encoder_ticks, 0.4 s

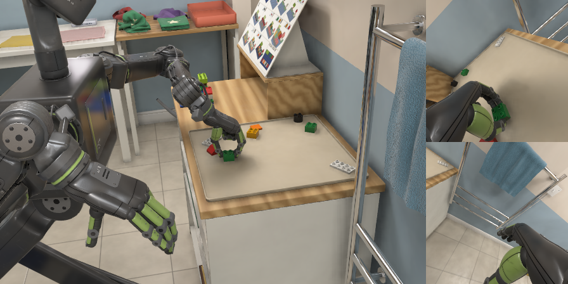R joints 117 114 -68 129 -79 98 -164, 241 -441 242, 0 0 -100, 100 0 0, 96, tips 15 -12 123, 21 106 124, 4 106 125, -13 107 122, -28 104 102. L joints 71 57 -83 137 40 -89 85, 396 188 25, -1 1 -100, -99 -11 1, 25, tips 15 -28 124, 24 -68 125, 6 -68 125, -10 -40 63, -21 -39 57. Torso joints 301. Base. Camera 391 -976 679, -3 88 -47, 100 0 -6
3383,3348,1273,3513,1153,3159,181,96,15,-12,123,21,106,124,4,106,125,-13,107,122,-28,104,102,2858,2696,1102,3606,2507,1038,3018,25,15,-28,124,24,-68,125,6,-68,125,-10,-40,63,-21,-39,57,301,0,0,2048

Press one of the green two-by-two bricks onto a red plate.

3383,3349,1273,3513,1153,3159,181,96,15,-12,123,21,106,124,4,106,125,-13,107,122,-28,104,102,2883,2697,1125,3613,2549,1017,3009,11,20,-68,106,21,-47,118,6,-47,116,-10,-40,58,-21,-39,53,301,0,0,2048
